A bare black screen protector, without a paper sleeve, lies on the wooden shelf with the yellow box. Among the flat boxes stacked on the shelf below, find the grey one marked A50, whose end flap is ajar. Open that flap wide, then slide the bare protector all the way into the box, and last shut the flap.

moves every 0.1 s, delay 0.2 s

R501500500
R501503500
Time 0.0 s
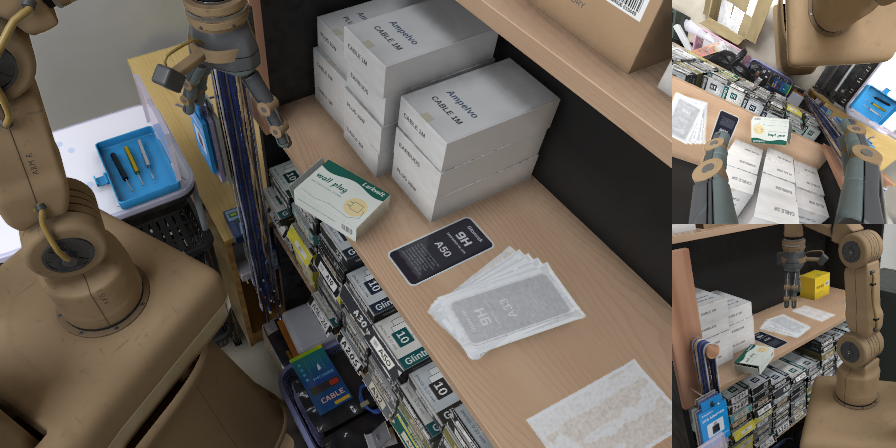C551 R475608374500600500414500551106t500437622i510562623m490562623e431570352

R502510500e500509500
R502516501e501518501
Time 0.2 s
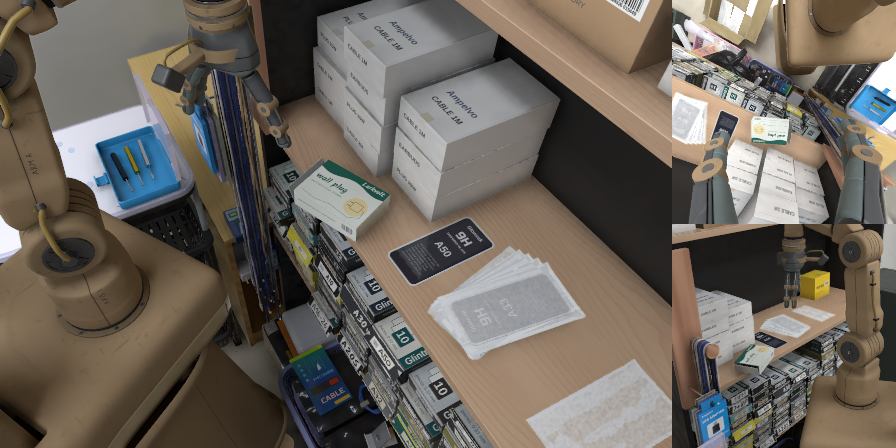C551 R475608373500600500414500551106t500437622i510562623m490562623e431570352

R501518501e501520501
R501513501e500514500
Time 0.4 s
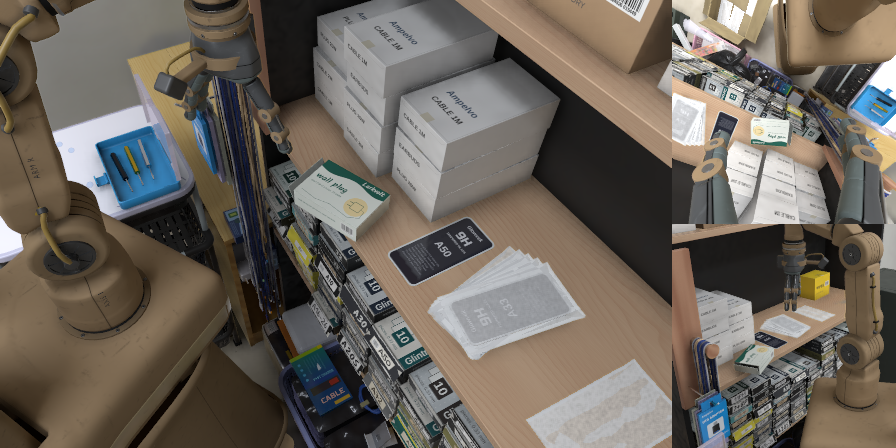C551 R476612373500600500414500551106t500437622i510562623m490562623e431574352

R501506500e500506500
hold
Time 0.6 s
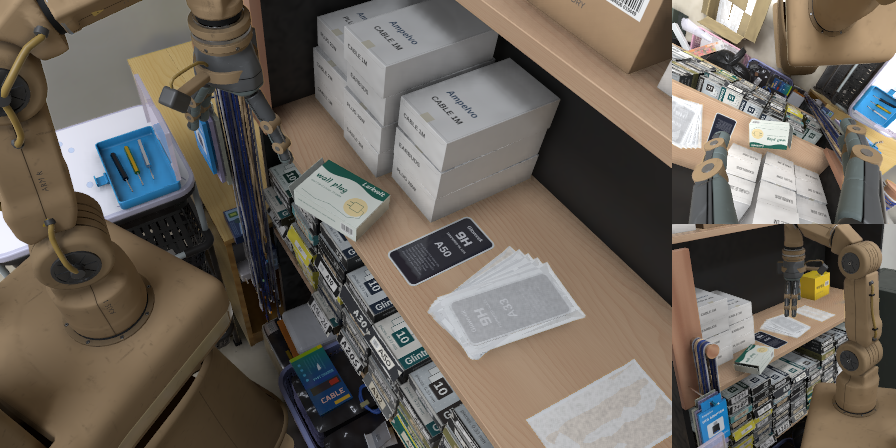C551 R476615374500600500414500551106t500437622i510562623m490562623e431577352

hold
hold
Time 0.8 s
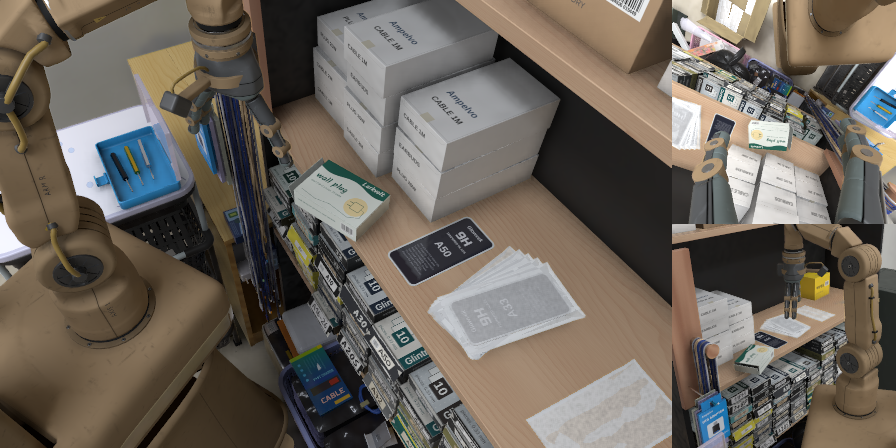C551 R476616374500600500414500551106t500437622i510562623m490562623e431577352

hold
R503502499500503501500t500506500i500494500m500494500
R505504497501506503500t500512500i500489500m500489500
R508507494502511505500i500489500m500489500
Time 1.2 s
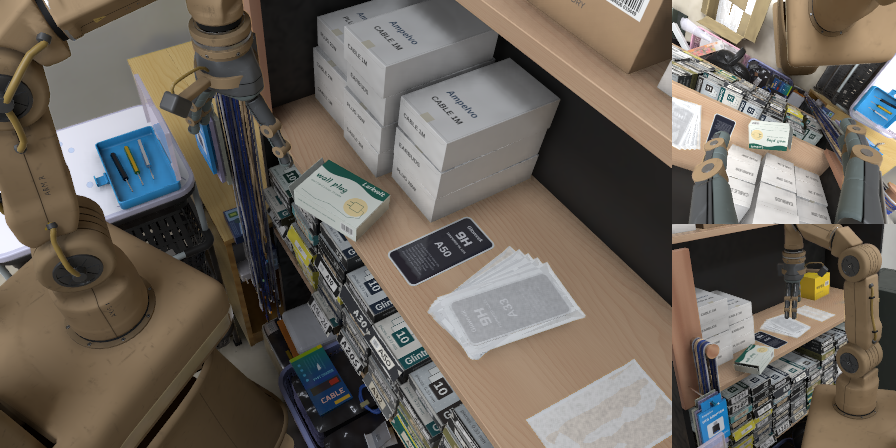C551 R476616373500600500414500551106t500437622i510562623m490562623e431577352

R511510492502516506500t500510499i500490499m500490499
R513513489503520508500t500507499i500490499m500490499
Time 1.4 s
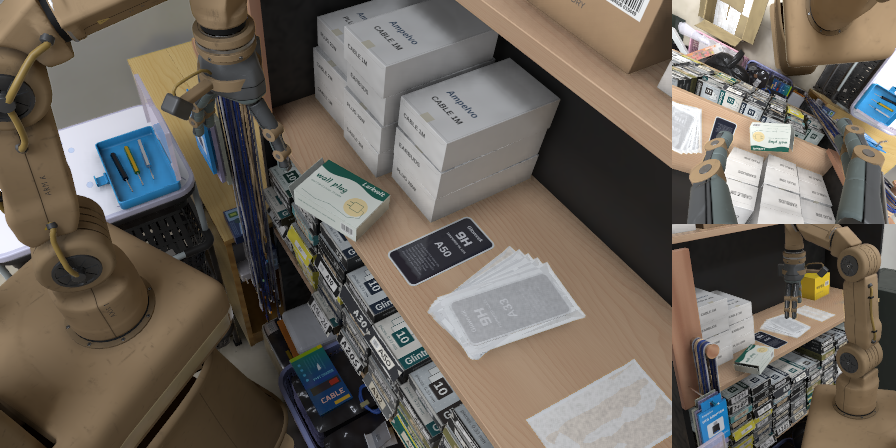C551 R477617372497600501417497556095t500445623i510554624m490554624e433577352

R515515487503523509500t500506500i500489500m500489500
R515515487503524509500t500505500i500488500m500488500
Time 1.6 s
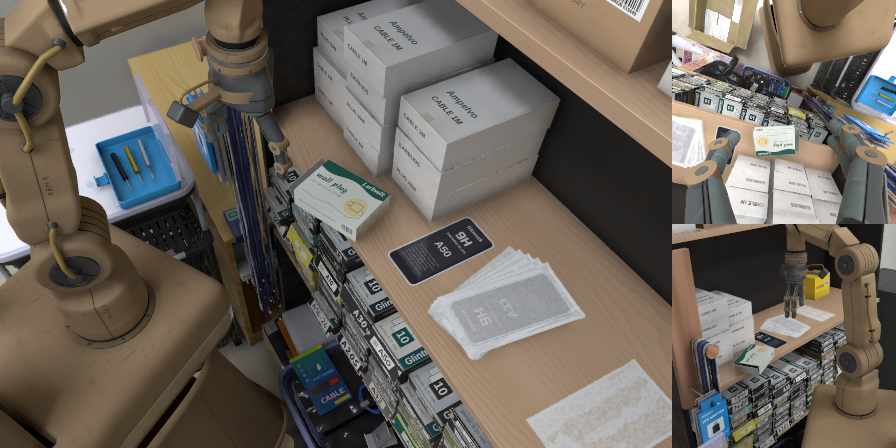C551 R479619370492600504426492567084t500450622i510549623m490549623e436578352

R515515487503524509500t500506500i500488500m500488500
R514516486504524509500t500507500i500488500m500488500
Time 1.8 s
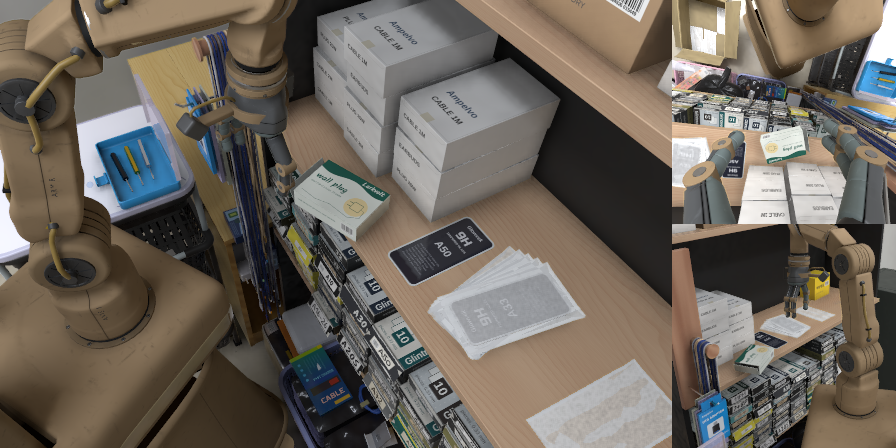C551 R482623367486599509441484579075t500453622i510542623m490542623e440579352

R513516486504524509500t500508500i500488500m500488500
R512515485504524510500t500509500i500495500m500495500
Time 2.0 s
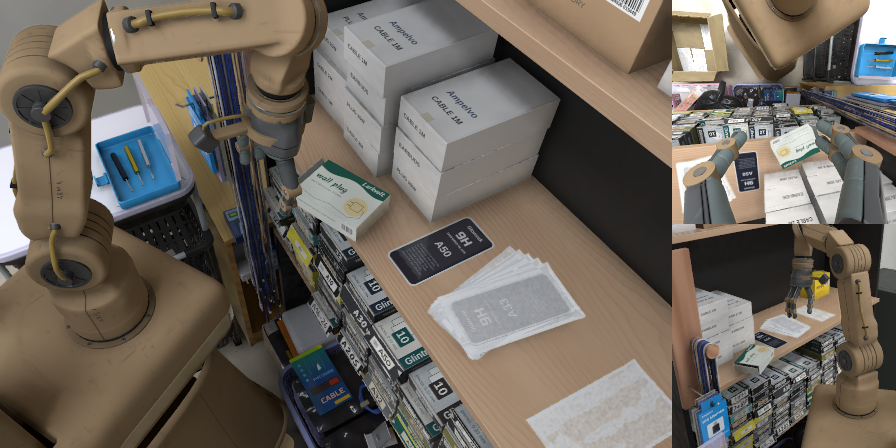C551 R485626364481597515458478588064t500457622i510535623m490535623e444580351

R511515485504524510500t500509500i500495500m500495500
R511516485504524509500t500509500i500497500m500497500
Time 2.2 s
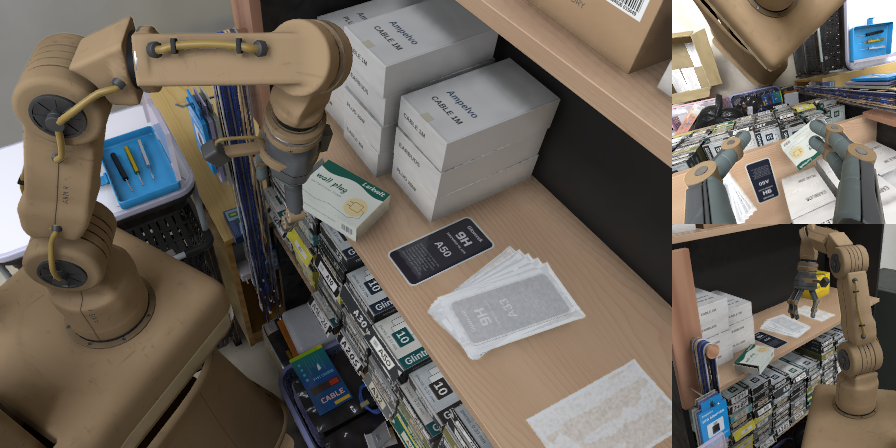C551 R487630361477595522477473593053t500461622i510529623m490529623e449581349

R511516485505523509500t500503500i500499500m500499500
R510516485505523510500t500508499i500492499m500492499
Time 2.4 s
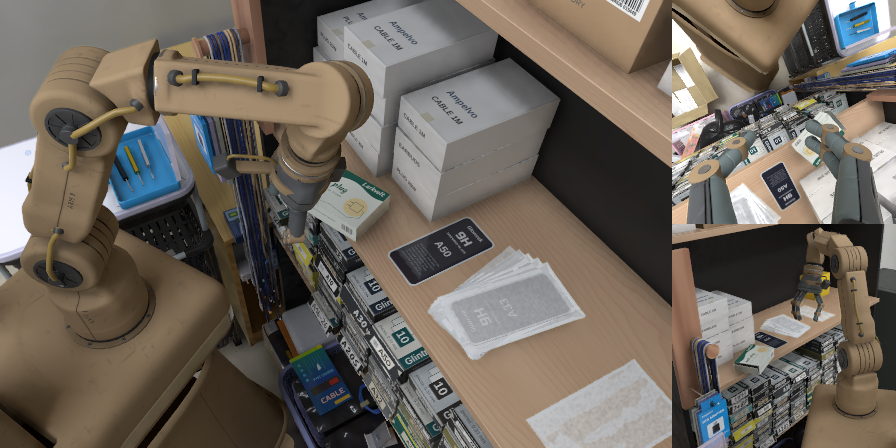C551 R490633358475592530497468595046t500467622i510527623m490527623e452583346

R510516485505523510500t500502500i500499500m500499500
R509516485505523510500t500504499i500497499m500497499
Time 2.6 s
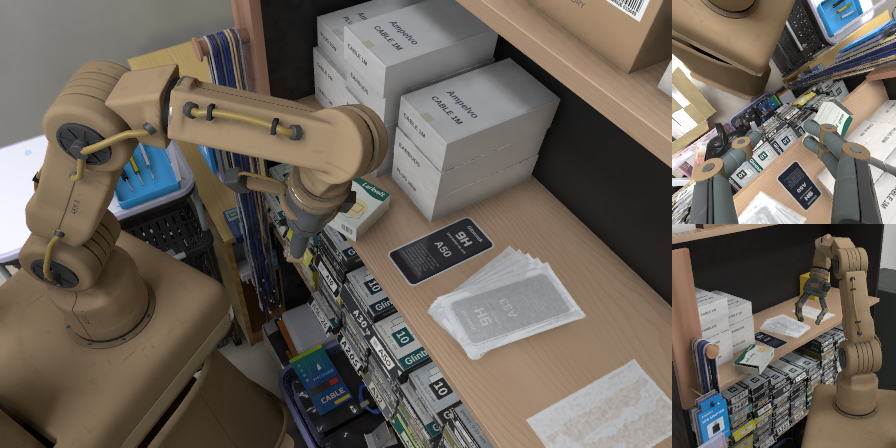C551 R492636354474588539517464592042t500469622i510526623m490526623e455585343

R508516485506523511500t500502500i500502500m500502500
R507516486506523511500
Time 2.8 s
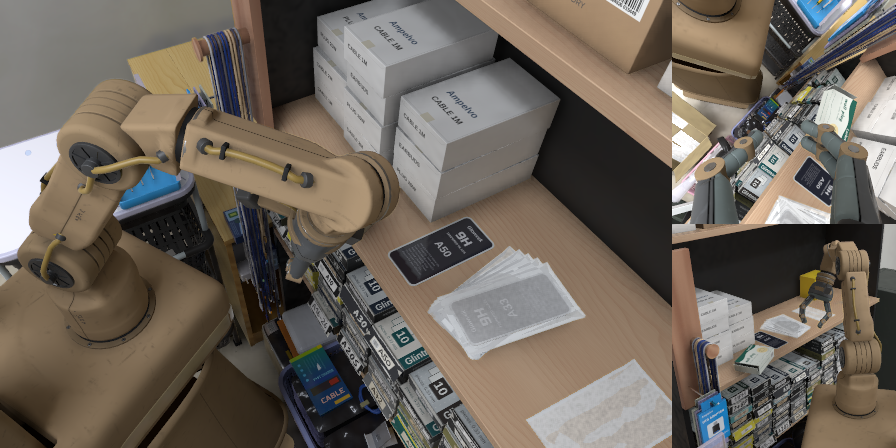C551 R494640351475584547536463586036t500473622i510523623m490523623e458588339

R507516486506523511500
R507516486507522511500
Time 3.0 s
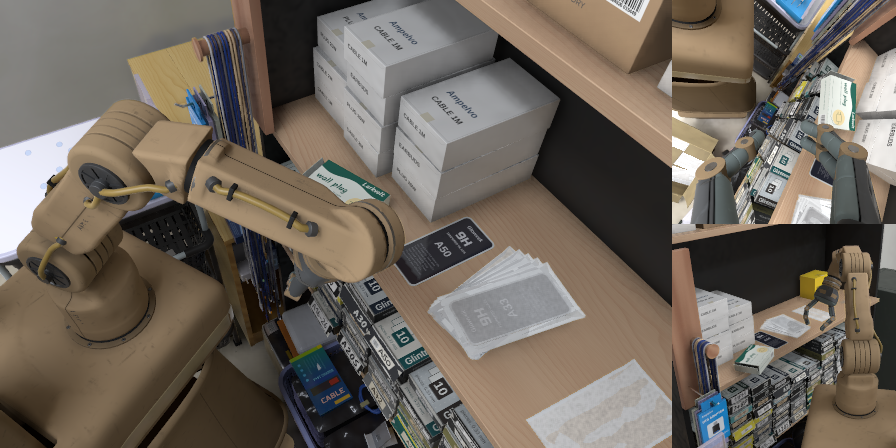C551 R495644348477580556554462576035t500474622i510523623m490523623e460590335

R507517486507522511500
R506517487507522512500
